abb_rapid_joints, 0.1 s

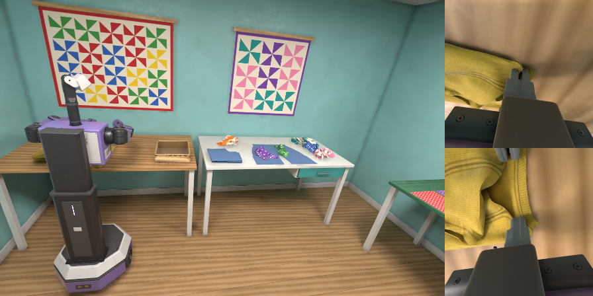R joints 75 0 104 33 -64 -97 -32, 629 -10 18, -9 28 -96, 100 3 -8, 0. L joints 89 14 67 46 99 83 -90, 631 97 18, -9 -28 -96, 100 -1 -9, 4. Torso joints 710. Base. Camera -1362 -675 881, 90 -17 -39, -15 -98 9
T_ROB_R: MoveAbsJ [74.9,0.2,104.3,32.9,-63.7,-97.2,-31.7], vmax, fine, tool0;
T_ROB_R: g_MoveTo 0.0;
T_ROB_L: MoveAbsJ [88.8,14.1,67.4,46.0,99.2,83.1,-89.8], vmax, fine, tool0;
T_ROB_L: g_MoveTo 3.6;
Set_torso [709.8];
Set_base [0.0,0.0,0.0];

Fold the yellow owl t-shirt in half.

T_ROB_R: MoveAbsJ [74.4,0.6,104.1,33.5,-63.8,-97.0,-31.6], vmax, fine, tool0;
T_ROB_L: MoveAbsJ [88.8,15.2,67.4,48.4,98.9,81.8,-88.3], vmax, fine, tool0;
T_ROB_L: g_MoveTo 1.4;
Set_base [0.1,0.0,0.0];
